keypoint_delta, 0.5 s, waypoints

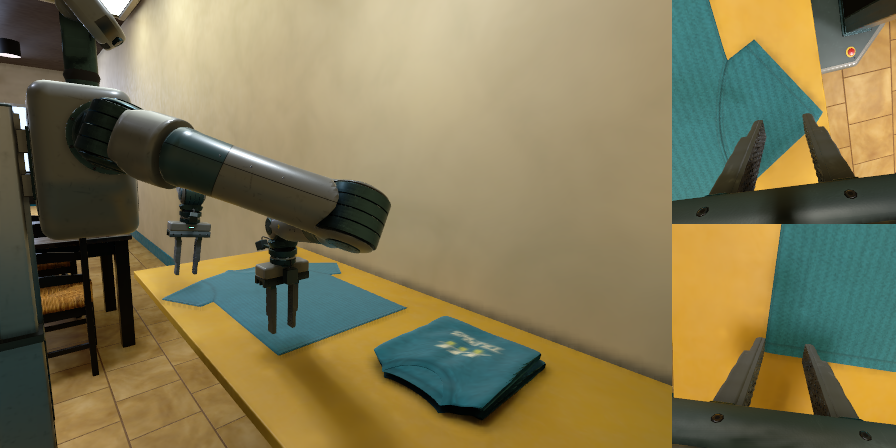R -123 427 864, 0 100 0, 76 1 65, 46. L -494 397 1179, -9 99 -8, -80 -12 -59, 46. Base. Camera 1293, 1 18 98, 100 -3 0

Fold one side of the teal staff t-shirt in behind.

R500503500499500501499499501 L487528492503500496497500504 B500500500
